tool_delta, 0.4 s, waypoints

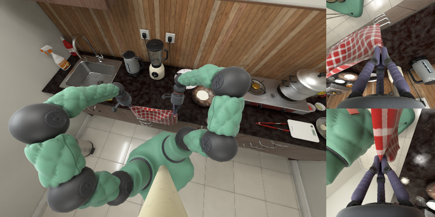R 81 729 301, -11 86 -50, -34 44 83, 5. L -251 731 361, -1 99 10, -98 -3 20, 5. Camera 976, 0 91 42, 100 0 0

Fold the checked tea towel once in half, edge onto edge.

R497503517503503502499 L500499517500500502495
